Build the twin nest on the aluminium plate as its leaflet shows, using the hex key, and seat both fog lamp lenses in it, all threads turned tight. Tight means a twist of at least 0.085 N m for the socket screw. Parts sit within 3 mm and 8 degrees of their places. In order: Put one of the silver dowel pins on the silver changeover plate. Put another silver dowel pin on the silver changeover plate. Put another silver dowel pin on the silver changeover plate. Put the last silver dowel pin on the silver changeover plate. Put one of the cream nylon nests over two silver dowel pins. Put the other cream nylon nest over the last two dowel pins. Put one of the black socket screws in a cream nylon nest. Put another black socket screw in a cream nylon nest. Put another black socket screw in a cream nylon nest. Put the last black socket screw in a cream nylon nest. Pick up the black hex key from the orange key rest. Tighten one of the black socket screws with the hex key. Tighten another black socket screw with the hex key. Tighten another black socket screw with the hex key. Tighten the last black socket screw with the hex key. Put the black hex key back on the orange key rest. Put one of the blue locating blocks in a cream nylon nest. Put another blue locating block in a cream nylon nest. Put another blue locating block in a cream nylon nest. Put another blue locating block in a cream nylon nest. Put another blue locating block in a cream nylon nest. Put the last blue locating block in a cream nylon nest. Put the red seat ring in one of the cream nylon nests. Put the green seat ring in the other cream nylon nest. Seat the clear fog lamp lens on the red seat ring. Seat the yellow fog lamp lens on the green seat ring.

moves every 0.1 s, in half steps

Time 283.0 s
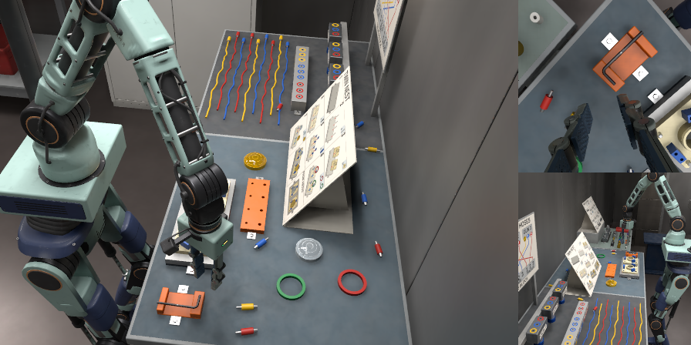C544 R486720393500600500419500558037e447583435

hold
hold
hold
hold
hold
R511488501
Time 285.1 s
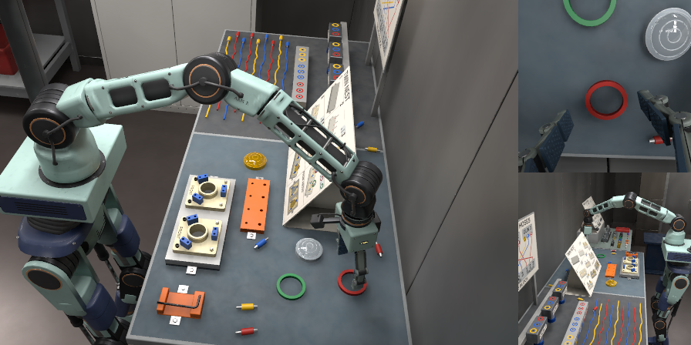C544 R569731410512599502479500598088e487629442

R537540502503510495500
R519532499
R507516499
hold
hold
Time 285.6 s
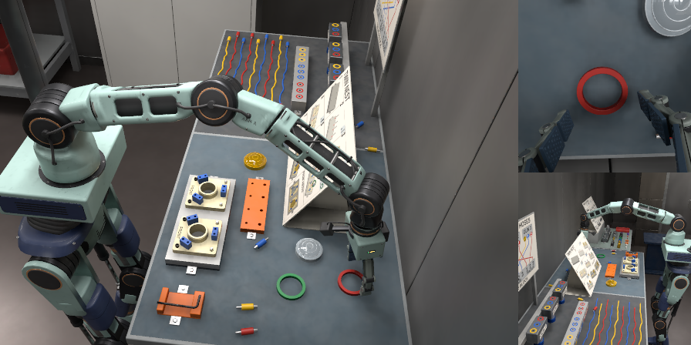C544 R575738411514599503484499599088e489638440

hold
R496508500
R493516501
R497524501
R500528500
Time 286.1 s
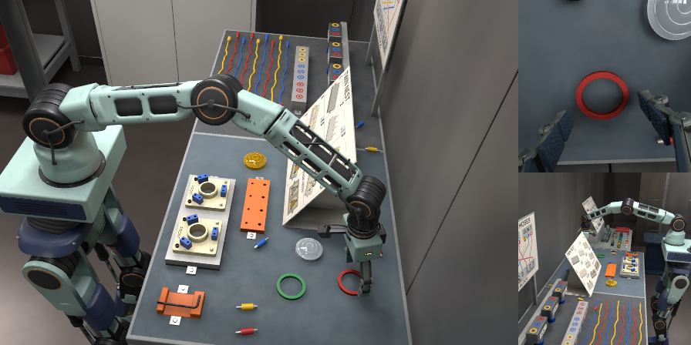C544 R574741411514599503483499599088e489638440

R503524499497500501500
R502514501
hold
R500502500
hold
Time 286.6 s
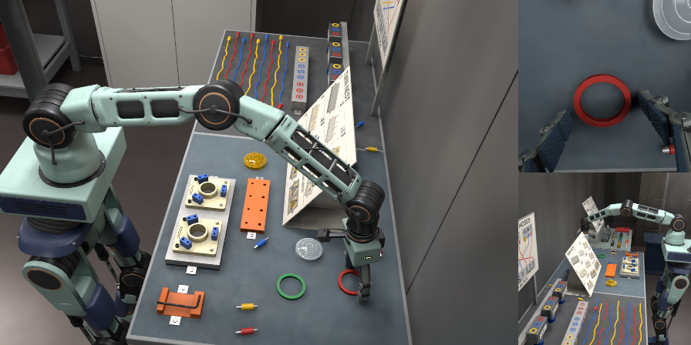C544 R574744411514599502483500599088e490641440

R500500500500500500466
hold
hold
hold
hold
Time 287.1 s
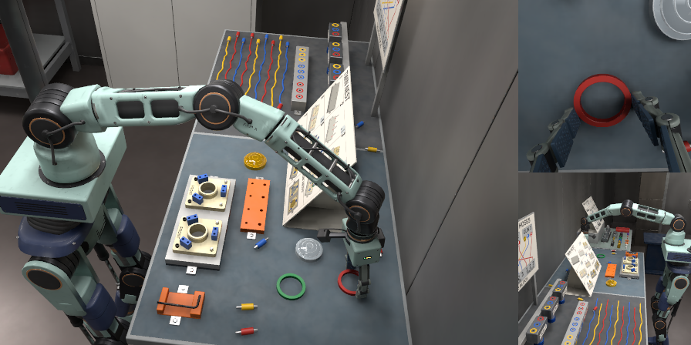C544 R574744411514599502483501599070e490641440

hold
hold
hold
R500484500
R496464503500498500500
R481436514500494500500
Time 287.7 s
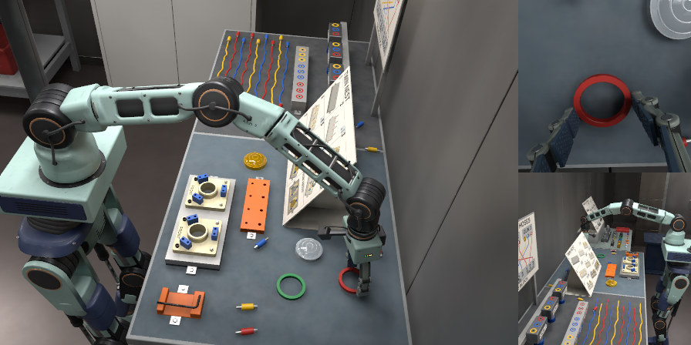C544 R574741411514599502483501599070e489638441

R460422526499486502500
R436422542498472504500e463396541
R417436555499458506500e453396543
R406454562499450506500
R402468565498448508500
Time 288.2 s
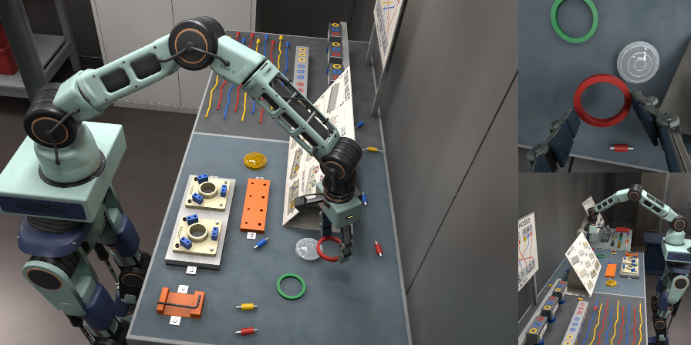C544 R556723423512599504455502589070e478610450

R400478566498444508500
R399482567499440506500
R399488567500440504500
R401492567502440505500
R401496567502438505500
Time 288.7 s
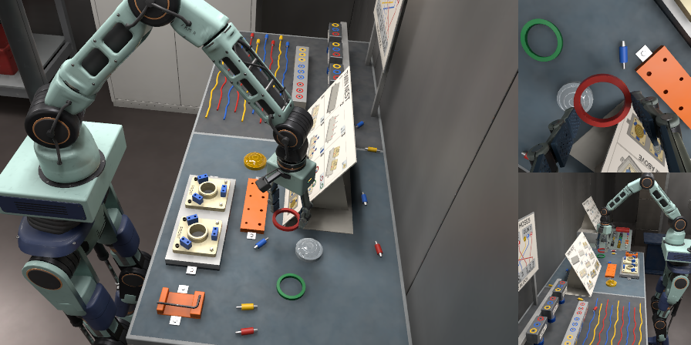C544 R529719441506600507415501553070e461591454

R401500567502438505500e450462509
R399502567503440504500e451466510
R401504568503440504500
R401508568505442503500
R401512567505444503500
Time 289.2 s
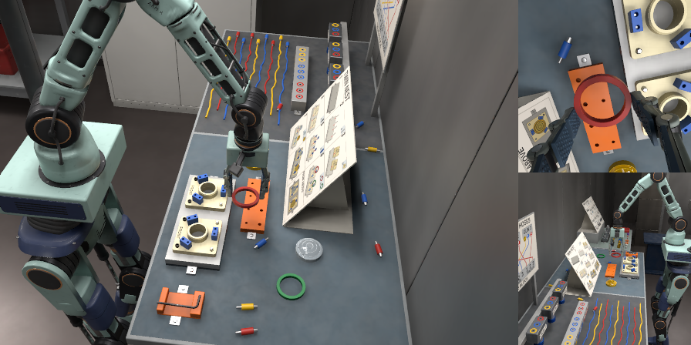C544 R502719459499600510400499499070e448582455

R402516565506448501500
R409518562506452501500
R424522551504462502500
R441524541504472502500
R463524525504486502500
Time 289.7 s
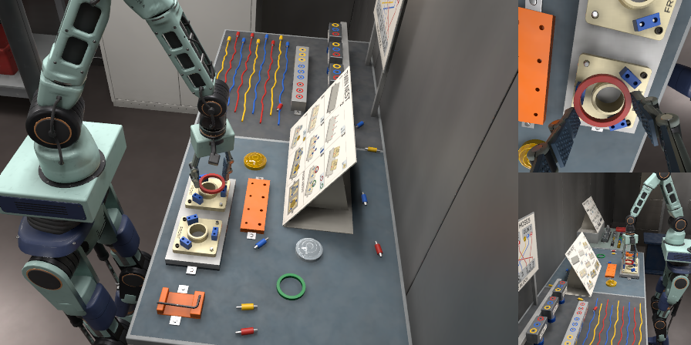C544 R479725474495599512408500460070e442579456

R481522510502496501500
R494514503
R499504502
hold
hold
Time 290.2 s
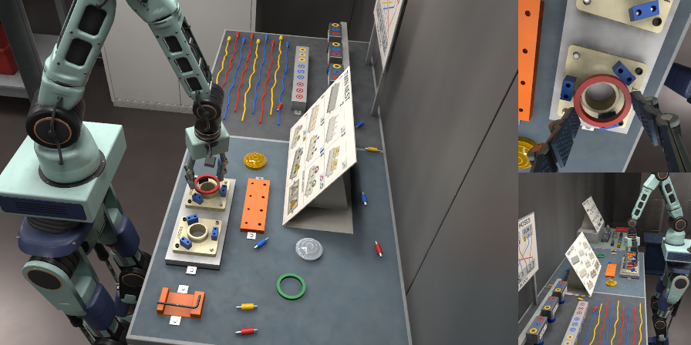C544 R477728476494599512409500458070e444580457

R502502501
R506502501
R504504500
R502506501
R500512500
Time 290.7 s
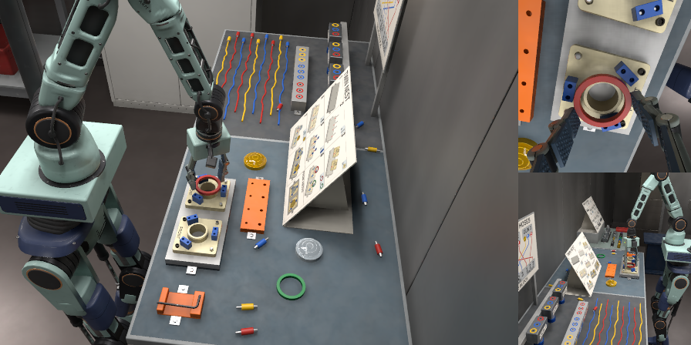C544 R478729476494599512409500458070e446581457

R500514500
R500516500
R500516500
R500516500
R500514500
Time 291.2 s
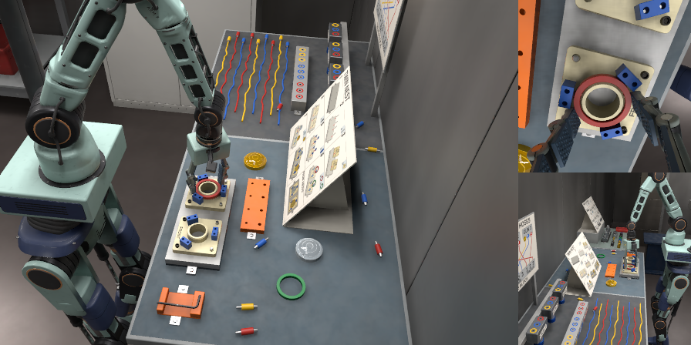C544 R478733476494599512409500458070e450583457

R500512500
R500508500e506506506
Re503502506
R500504500
hold
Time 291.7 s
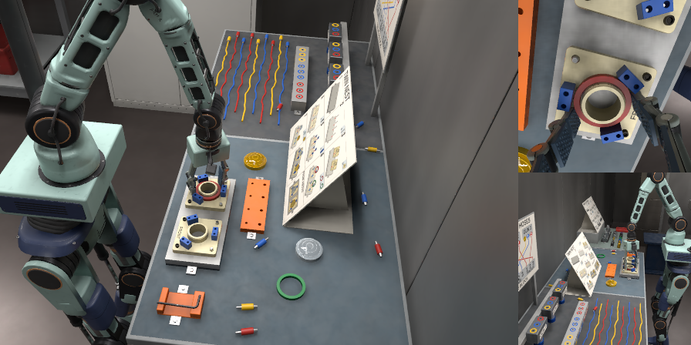C544 R478734476495599513409500458070e451584457

hold
R500504500499500502510
hold
hold
hold
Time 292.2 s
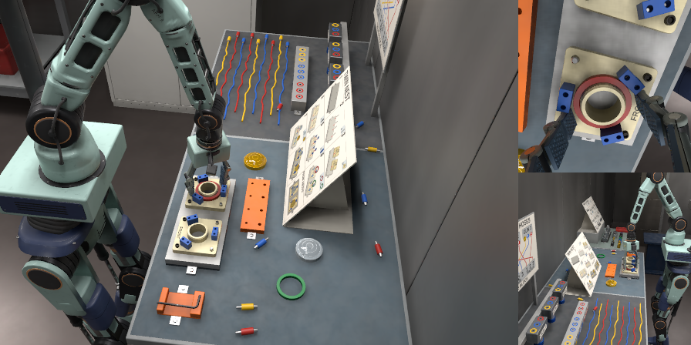C544 R478735476494599512409500458080e452584458

R500490500
R500476500
R504458493
R514446483500502500500
R534446459499510502500
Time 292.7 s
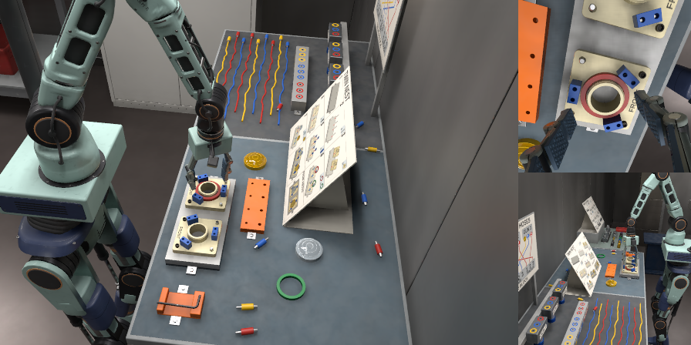C544 R480725473494599512409500459080e444580456

R557462433496522503500
R575478414494534503507
R579492407492540502500
R577500406493544501500
R578506404491546500500e545530493
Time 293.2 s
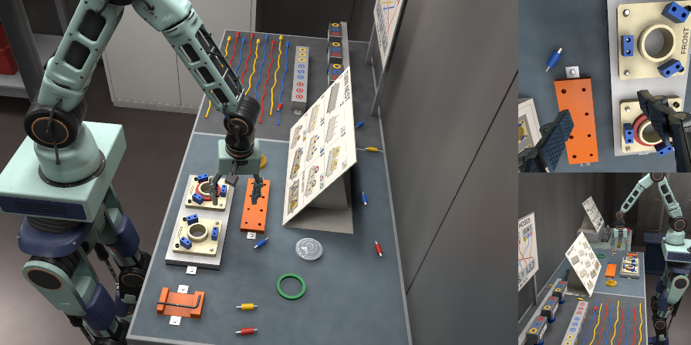C544 R500721450496600509400496493087e448582451

R580510405491546500500e550536496
R581514408491546500500
R579518407491546500500
R576524407492546498500
R575530409493544496500
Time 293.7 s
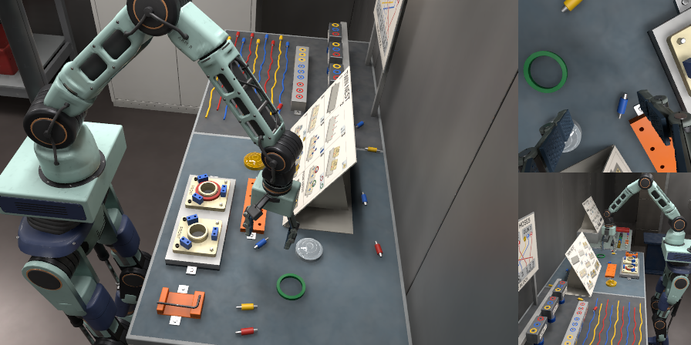C544 R522726424498600504407496536087e464594447

R571534416493540496500
R562540429493534496500
R546544445495524497500
R530542466497514496500
R516532484497506496500
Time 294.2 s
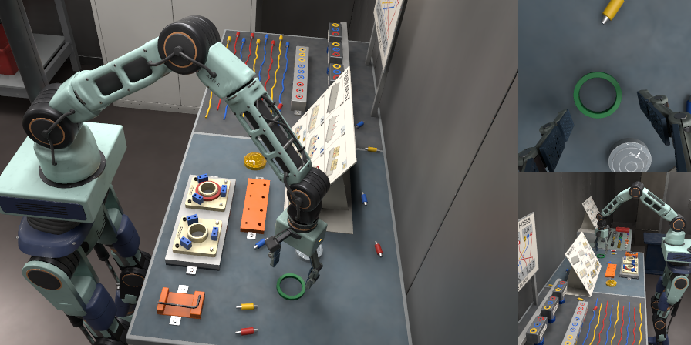C544 R535737409499600501418499558087e477609441

R506522494
hold
hold
hold
hold
hold
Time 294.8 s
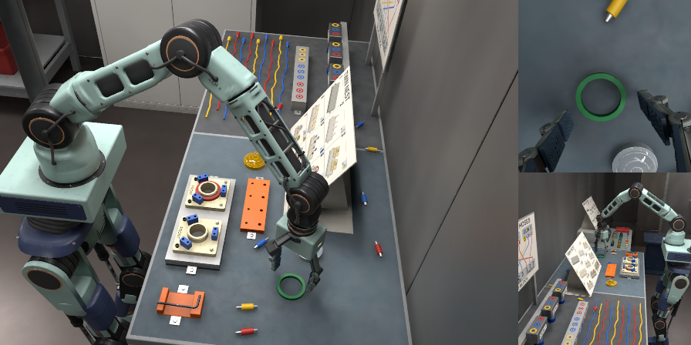C544 R535738408500600500418500558087e478611441

R501500503
hold
hold
hold
R501508498
R505516496
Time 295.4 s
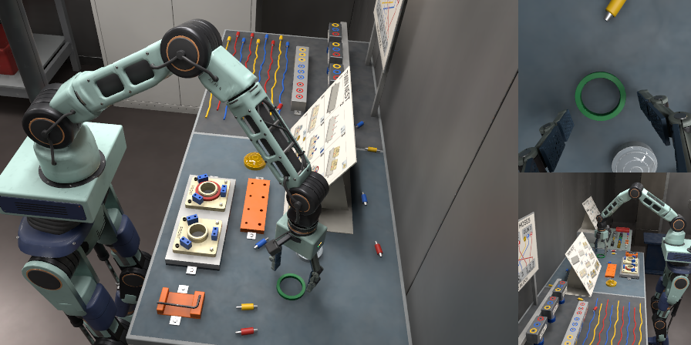C544 R535739409500600500418500558087e478611441

R504524497
R503528499e513520501
R500524500e511516501
R500514500e506510501
R500506500
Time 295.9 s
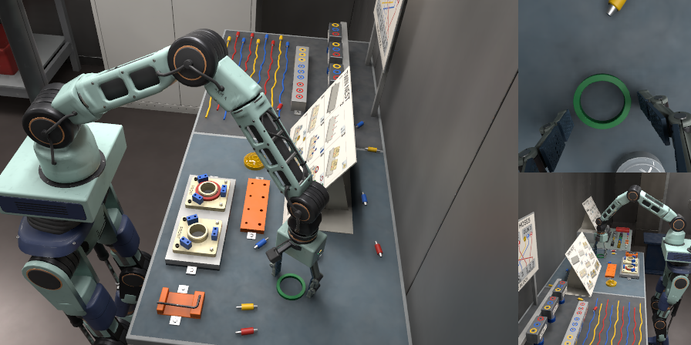C544 R536745408500600500418500558087e480615441

R500502500
R500500500500500500467
hold
hold
hold
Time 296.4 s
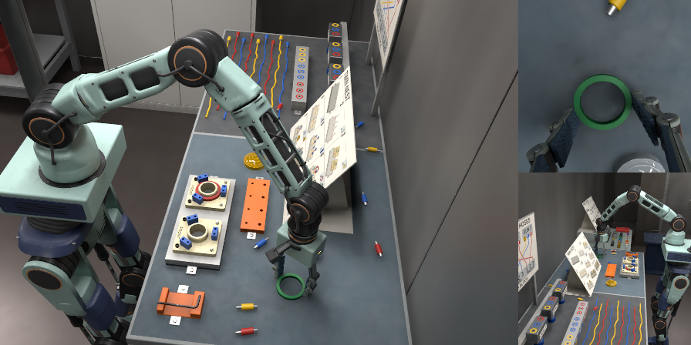C544 R536745408500600500418500558071e480615441

hold
hold
hold
hold
R500484500
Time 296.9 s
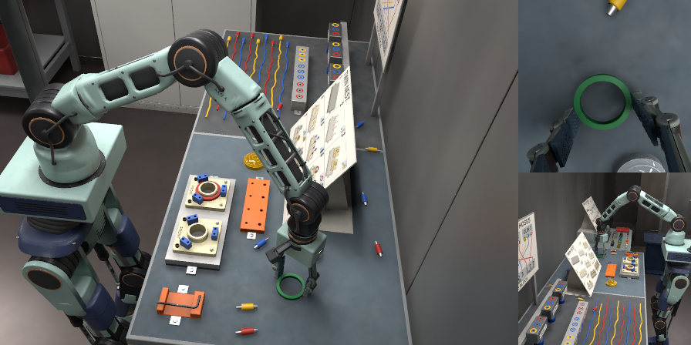C544 R536745408500600500418500558070e480615441

R496462503500502500500
R478436511500510500500
R456420521500520500500
R429422534500536500500
R409436546501548503500
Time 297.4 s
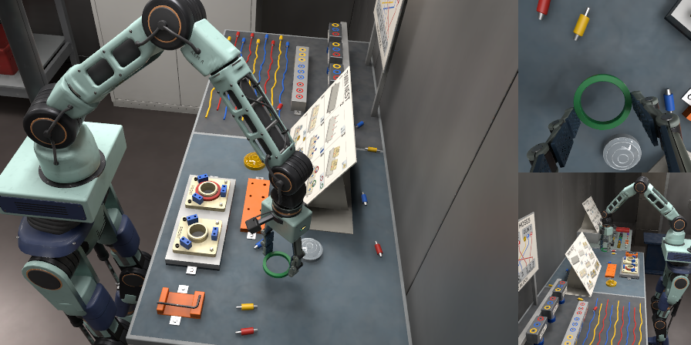C544 R524727414501600500432501573070e470600446

R397456550501556503500
R394470551501558503500e435444551
R393482553501558503500
R392490555501560503500
R393500553501558503500
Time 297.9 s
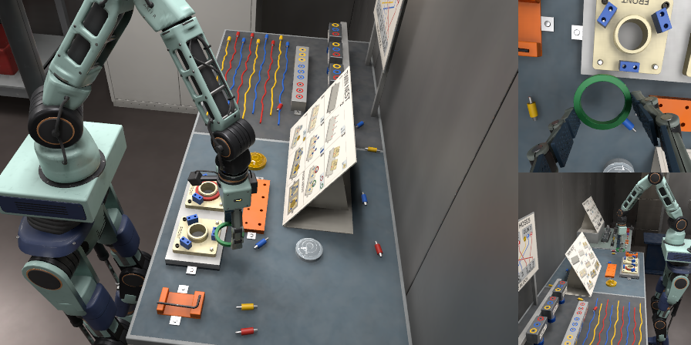C544 R495721428501600500480500598070e451584458

R398508549501550503500
R416518540501540503500
R434524532499532502500
R462526520499518502500
R484524509
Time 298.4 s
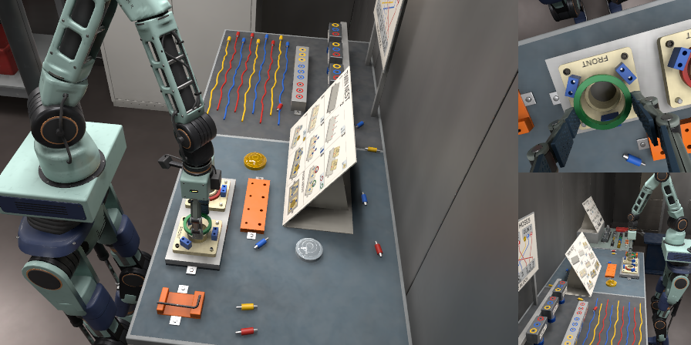C544 R477726437500600499510501600070e442579461

R495516502
R497506501502500501500
hold
hold
R503502499
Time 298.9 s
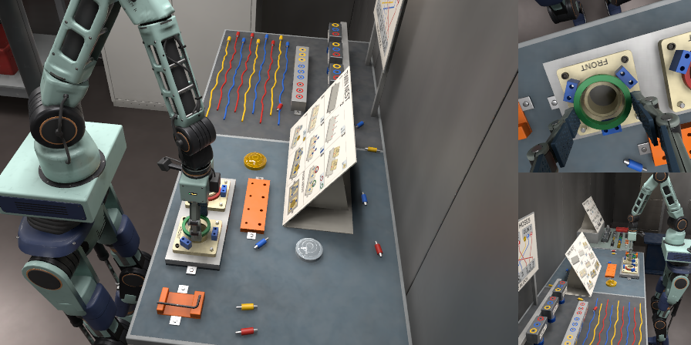C544 R477728437500600500510500600070e444580461

R503504499
R503506499
R501510498
R500514500
R500516500
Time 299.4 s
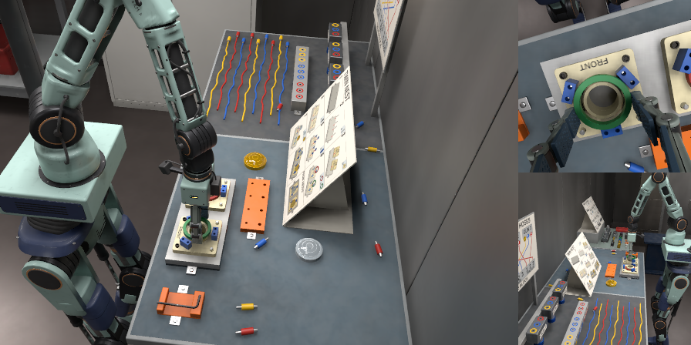C544 R477731437500600500510500600070e447582460

R500516500
R500516500
R500516500
R500516500
R500512500e512508500
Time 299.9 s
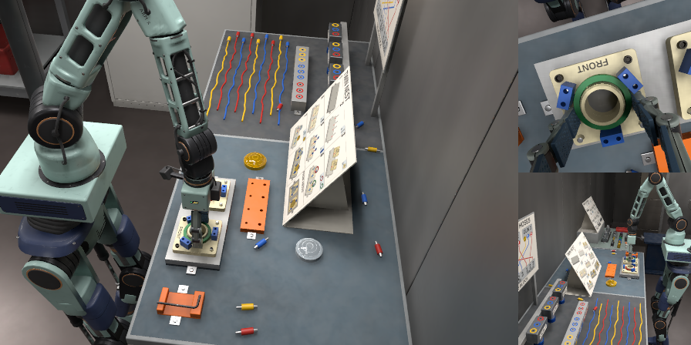C544 R477735437500600500510500600070e451584458

R500508500
hold
hold
R500504500500500500510
hold
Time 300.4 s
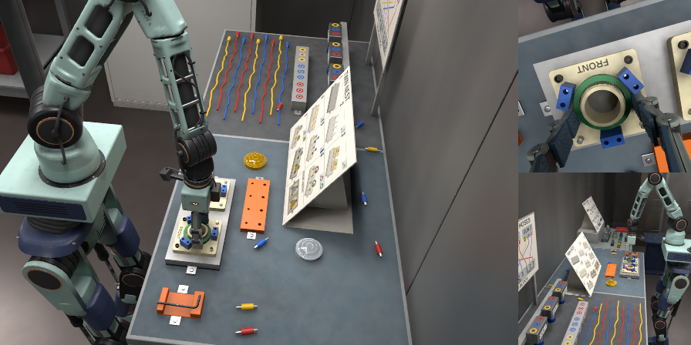C544 R477736437500600501509499600073e452585458

hold
hold
R500496500
R500484500
R502468501
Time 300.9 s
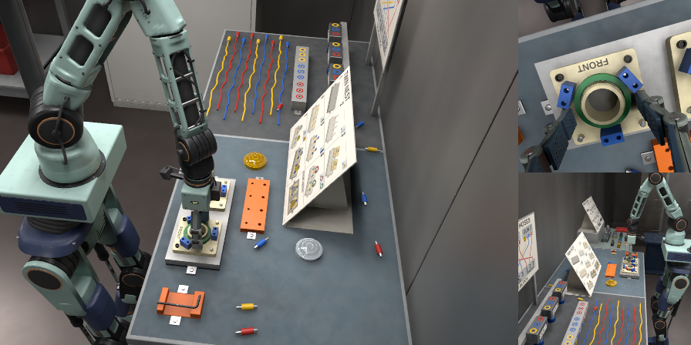C544 R477734436500600500509500600080e451584459

R513454501498502499500
R531446497498506499507
R565450495500516500500
R596456491499526502500
R614468492499534502500e545534539
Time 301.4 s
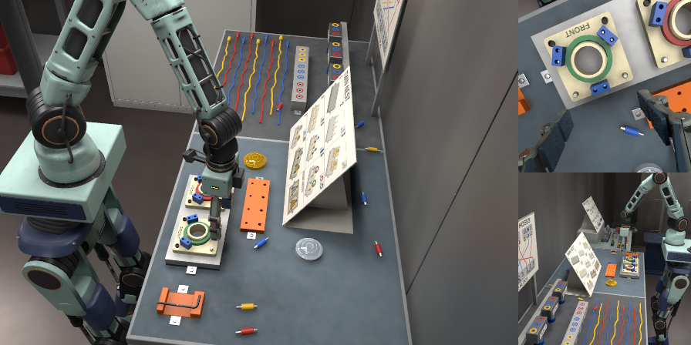C544 R493721435500600500524500597087e446582465

R618476494500540500500
R621482492498542499500
R619486491498542499500
R618492492501542498500
R613496494501538498500
